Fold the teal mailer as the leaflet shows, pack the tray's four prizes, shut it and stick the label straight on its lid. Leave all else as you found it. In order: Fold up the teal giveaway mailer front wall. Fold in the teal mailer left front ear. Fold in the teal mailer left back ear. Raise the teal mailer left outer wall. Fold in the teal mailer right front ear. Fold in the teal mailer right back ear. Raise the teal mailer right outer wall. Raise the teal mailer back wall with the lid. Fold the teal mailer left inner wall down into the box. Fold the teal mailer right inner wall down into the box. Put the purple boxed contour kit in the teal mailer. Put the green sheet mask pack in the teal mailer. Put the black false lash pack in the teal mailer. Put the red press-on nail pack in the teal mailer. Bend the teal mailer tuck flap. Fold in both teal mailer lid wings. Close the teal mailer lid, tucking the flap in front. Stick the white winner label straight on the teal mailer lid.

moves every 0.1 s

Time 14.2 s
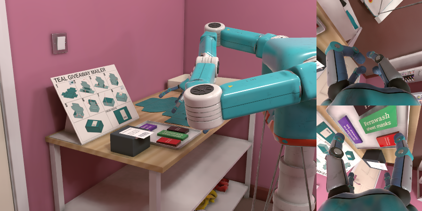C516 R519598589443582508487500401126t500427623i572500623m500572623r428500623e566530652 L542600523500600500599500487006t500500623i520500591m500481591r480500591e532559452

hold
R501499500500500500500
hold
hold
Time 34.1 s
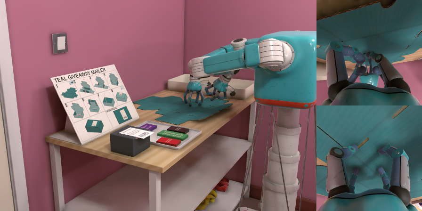C516 R551632727498600501449500414069t500458623i536500622m500541623r454500623e617555749 L575620702461587529489527404006t500500623i520500591m500481591r480500591e550565630

Ri522500501r513500499 L493503504501493495500
Ri522500501r512500499 L509490496498497495500
Ri522500501m500504501 L519483490497499494500
Rr503500500 L523483487497500494500
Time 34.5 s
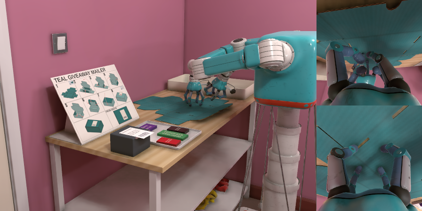C516 R551632727499600501449500414069t500458624i542500623m500541623r464500623e617555748 L575619702466590526500527404006t500500623i520500591m500481591r480500591e550566629

Rr495500501 L519480489497500494500
Rr492500501 L512477493496500494500
Rr492500500 L504482491497500496500
Rt500502499r491500500 L497491484498500498500
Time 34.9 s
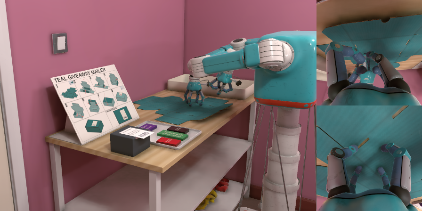C516 R551632727500600500449500414069t500458624i543500623m500541623r464500623e617556748 L582610697474594521502523403006t500500623i520500591m500481591r480500591e549563629

Rm500504500r492500500 L492495475498499498500e486497482
Ri517500500r494500500 L490494469497499497500
Ri516500501r494500501 L488494462497499497500
L486494457497499497500
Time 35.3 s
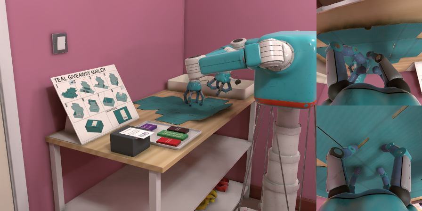C516 R551632727500600500449500414070t500458623i543500623m500541623r460500622e617556748 L578607683478596518504519402006t500500623i520500591m500481591r480500591e542563619

L485496455496499497500e480490462
Rr494500501 L485500455496499497500e481484460
Rt500503501 L486503457497498497500
Rm500503501r493500502 L487505460497498497500
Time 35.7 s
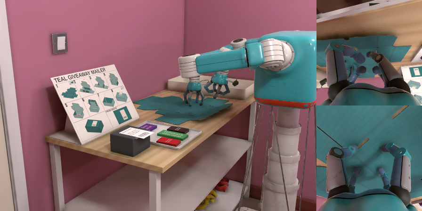C516 R551632727500600500449500414071t500458623i543500623m500543623r459500622e617556748 L572607663481597513506514401006t500500623i520500591m500481591r480500591e534559600

Ri516500502 L488505465497499498500
L490505470497500498500
Ri515500501 L492504476498499498500
Rm500502500 L493503481498499498500
